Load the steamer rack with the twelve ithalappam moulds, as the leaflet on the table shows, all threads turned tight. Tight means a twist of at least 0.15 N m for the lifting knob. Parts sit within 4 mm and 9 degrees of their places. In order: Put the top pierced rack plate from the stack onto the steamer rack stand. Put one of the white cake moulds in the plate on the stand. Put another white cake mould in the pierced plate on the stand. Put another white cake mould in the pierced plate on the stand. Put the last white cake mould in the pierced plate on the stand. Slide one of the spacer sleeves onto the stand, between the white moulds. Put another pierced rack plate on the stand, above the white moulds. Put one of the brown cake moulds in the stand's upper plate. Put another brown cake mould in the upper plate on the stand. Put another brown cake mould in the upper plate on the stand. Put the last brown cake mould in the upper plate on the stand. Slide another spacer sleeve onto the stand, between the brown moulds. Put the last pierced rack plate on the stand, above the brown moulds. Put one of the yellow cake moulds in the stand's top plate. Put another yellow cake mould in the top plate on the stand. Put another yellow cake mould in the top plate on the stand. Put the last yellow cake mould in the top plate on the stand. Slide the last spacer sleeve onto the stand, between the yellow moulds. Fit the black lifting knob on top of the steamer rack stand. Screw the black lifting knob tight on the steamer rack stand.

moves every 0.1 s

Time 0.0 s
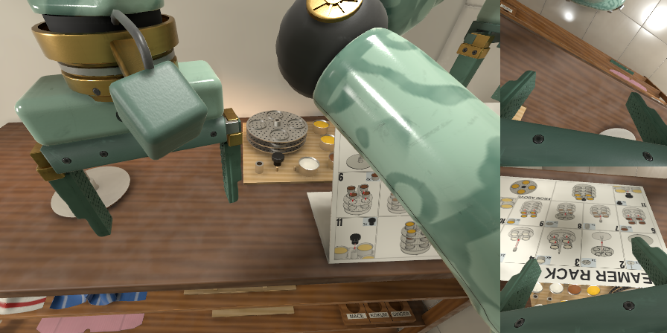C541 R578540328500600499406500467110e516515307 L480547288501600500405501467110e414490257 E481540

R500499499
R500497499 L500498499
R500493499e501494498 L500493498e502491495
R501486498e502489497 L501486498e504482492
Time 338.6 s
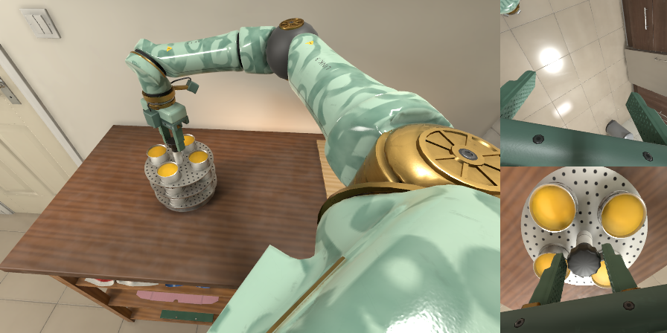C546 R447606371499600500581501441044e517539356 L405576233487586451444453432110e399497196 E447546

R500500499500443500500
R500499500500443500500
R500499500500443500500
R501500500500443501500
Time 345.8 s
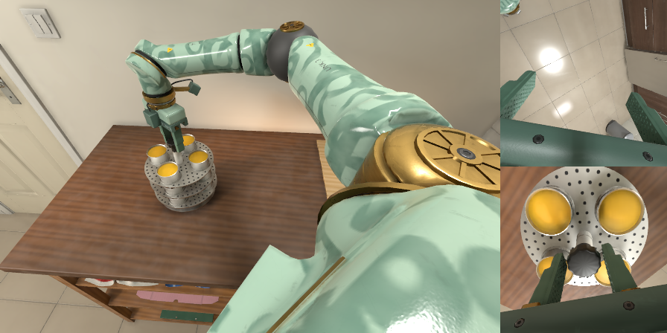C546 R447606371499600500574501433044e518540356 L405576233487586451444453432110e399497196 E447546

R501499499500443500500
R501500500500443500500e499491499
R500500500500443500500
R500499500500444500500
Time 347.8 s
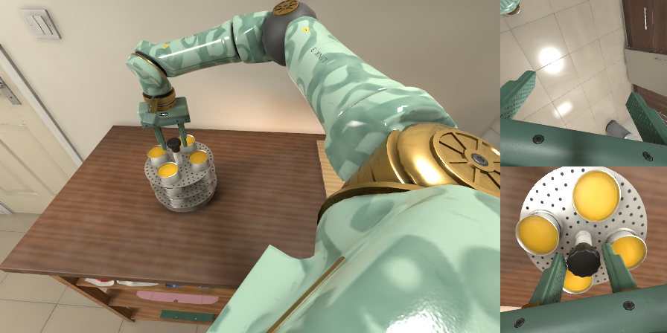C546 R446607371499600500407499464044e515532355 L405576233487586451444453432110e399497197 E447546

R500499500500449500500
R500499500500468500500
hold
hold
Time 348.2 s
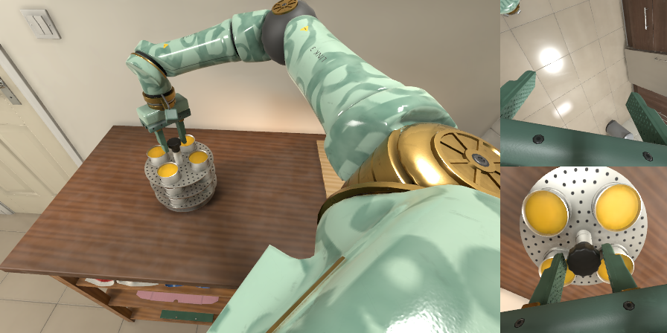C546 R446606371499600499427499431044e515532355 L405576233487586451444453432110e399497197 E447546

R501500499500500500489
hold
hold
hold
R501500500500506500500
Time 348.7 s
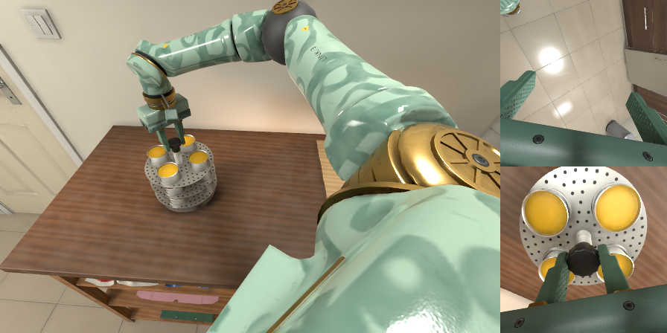C546 R446606371499600500427499431035e515532355 L405576233487586451444453432110e399497197 E447546

R501500500500526500500
R501500500500546500500
R501500500500555500500
R501500500500557500500
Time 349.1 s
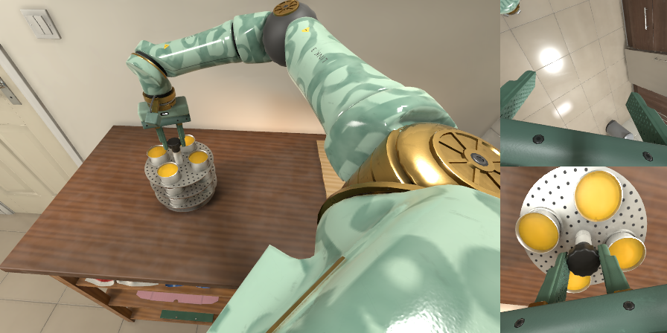C546 R446606371499600500402499479035e516533355 L405576233487586451444453432110e399497197 E447546

R500500499500557500500
R500500499500557500500e498499500
R500500499500557500500
R500500500500557500500
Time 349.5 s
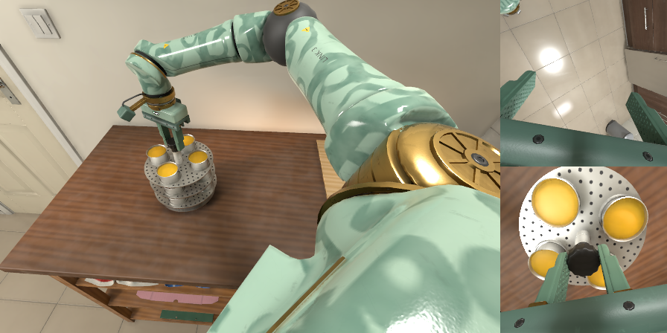C546 R446606371499600500419499558035e516532355 L405576233487586451444453432110e399497196 E447546

R500500500499557500500
R500500500500557500500
R500500500500557500500
R500500500500557500500
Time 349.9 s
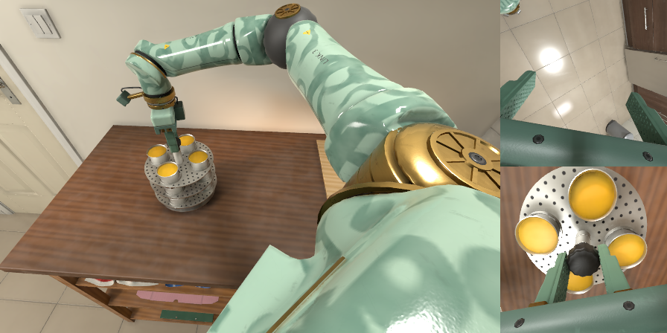C546 R447606371499600500478500598035e516534355 L405576233487586451444453432110e399497197 E447546

R500500500500557500500
R500500500500557500500
R500500500500557500500
R500500500500557500500
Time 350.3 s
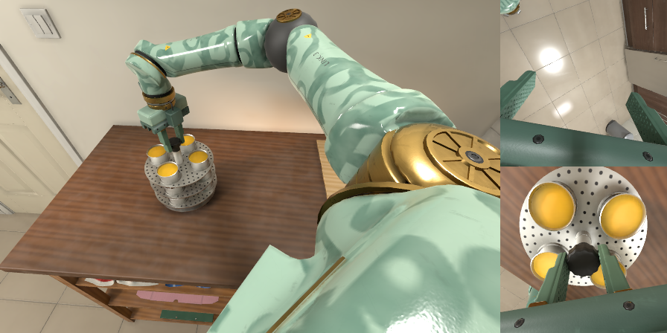C546 R447606371499600500565501576035e516536355 L405576233487586451444453432110e399497197 E447546

R500500500500557500500
R500500500500557501500
R500500500500557500500
R500500500500557500500
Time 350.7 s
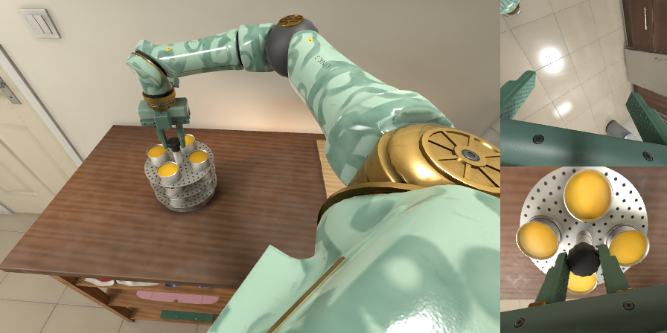C546 R447606371499600500600501503035e517538356 L405576233487586451444453432110e399497197 E447546

R500500500500557500500
R500500500500557500500
R500500500500557500500e501502500
R501500500500556500500
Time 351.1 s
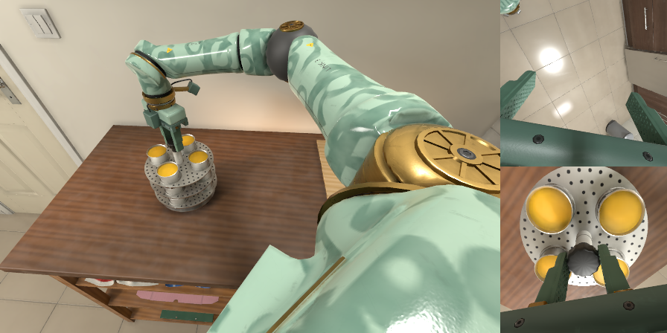C546 R446606371499600500570501428035e517540356 L405576233487586451444453432110e399497196 E447546

R501500500500556500500
R501500500500557500500
R501500500500558500500
R501500500500552500500
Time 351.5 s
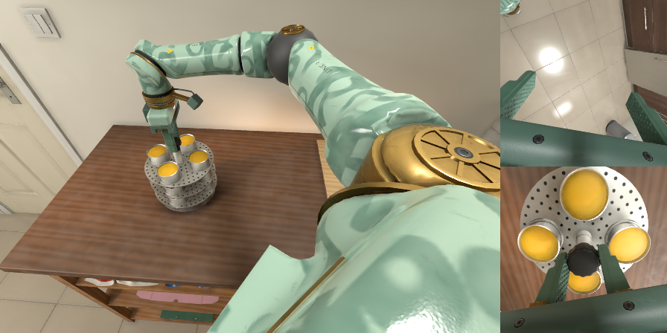C546 R447606371499600500495500400035e518541356 L405575233487586451444453432110e399497196 E447546

R500499500500481500497
hold
hold
hold
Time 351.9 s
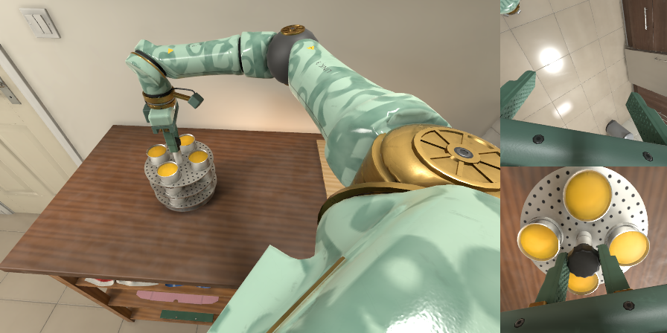C546 R447606371499600500512500401035e518541356 L405575233487586451444453432110e399497196 E447546

hold
R500499500500500500509
hold
R500500499
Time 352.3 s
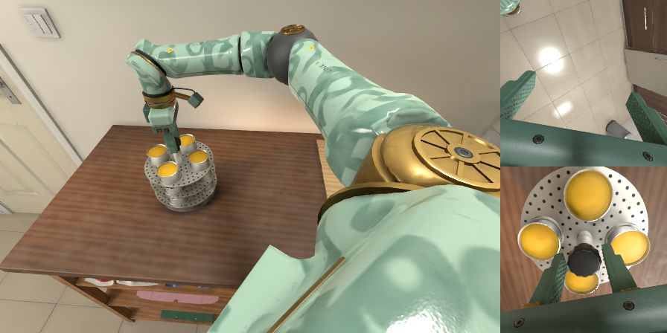C546 R447606371499600500512500401044e518541356 L405575233487586451444453432110e399497196 E447546

hold
hold
hold
R500499499500491500500
R500499499500474500500
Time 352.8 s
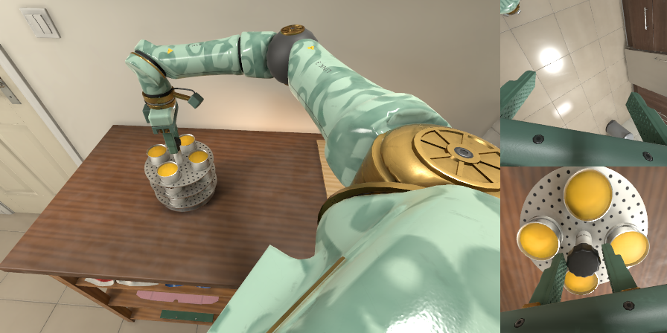C546 R447606371499600500516500401044e518541356 L405575233487586451444453432110e399497196 E447546

R500499500500460500500
R501500500500455500500
R501500500500455500500
R500499499500455500500
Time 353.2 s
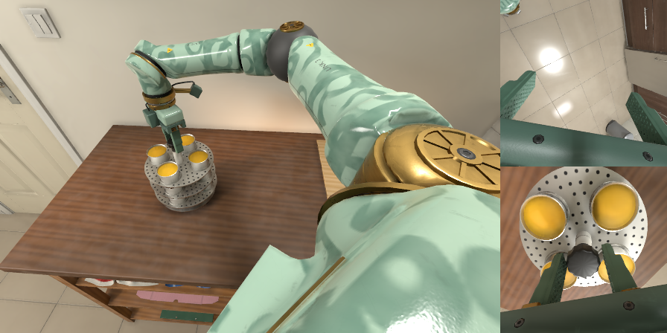C546 R447606371499600500570500428044e517540356 L405575233487586451444453432110e399497196 E447546

R500499500500462500500
R501500500500480500500
hold
hold
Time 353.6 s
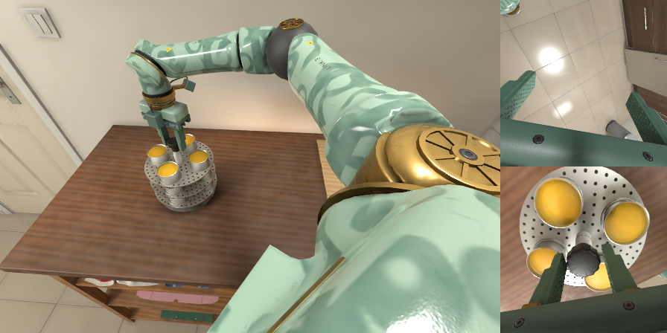C546 R447606371499600500590501456044e517539356 L405575233487586451444453432110e399497196 E447546

R500499500500500500460
R500499499500500500460
R500499499500500500490
R500499499500500500490
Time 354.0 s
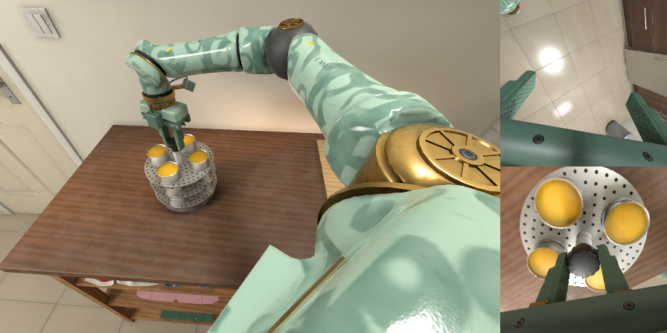C546 R447606371499600500590501456034e517539355 L405575233487586451444453432110e399497196 E447546

R500499499500503500490
R500499499500509500500
R500499499500515500500
R500499499500517500500
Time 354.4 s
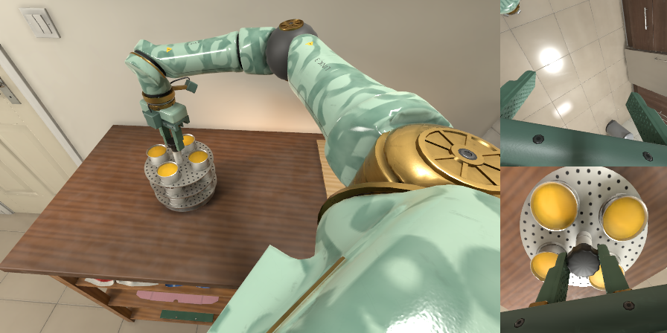C546 R447606371499600500585501447034e517539355 L405575233487586451444453432110e399497196 E447546

R500499499500517500500
R500499499500517500500
R500499499500517500500
R500499499500517500500
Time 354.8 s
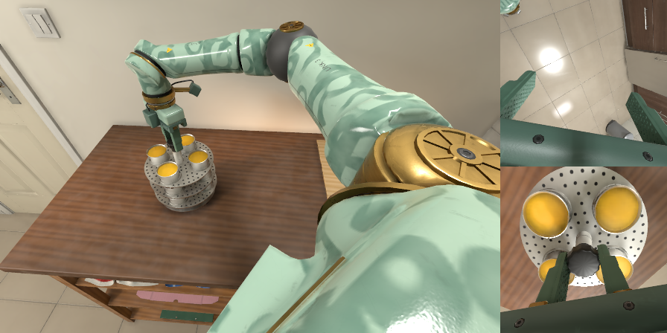C546 R447606371499600500568500426034e517540355 L405575233487586451444453432110e399497196 E447546

R500499499500514500500
R500499499500508500500
hold
hold
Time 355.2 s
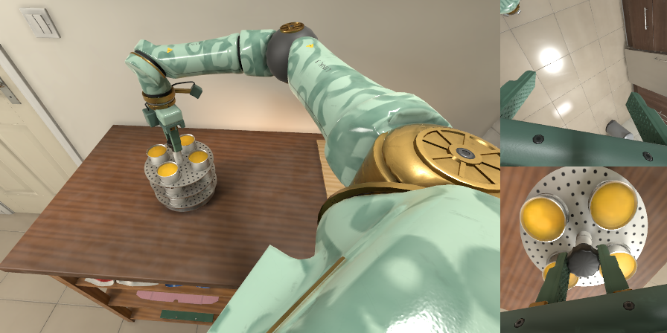C546 R447606371499600500560500420034e517540355 L405575233487586451444453432110e399497196 E447546

R500499499500501500518
hold
hold
hold
R501499500
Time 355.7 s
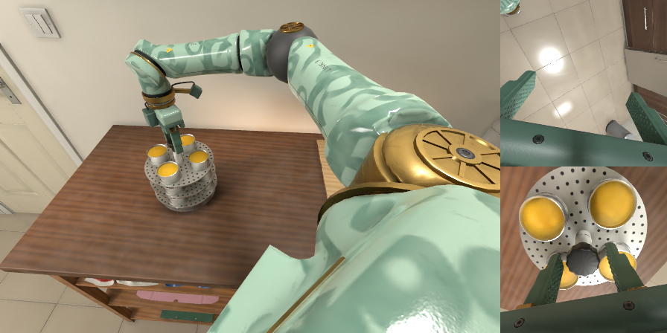C546 R447606371499600500560500420052e517540356 L405575233487586451444453432110e399497196 E447546

R501493500
R501484499
R507477496501496502500
R516474492502492503500
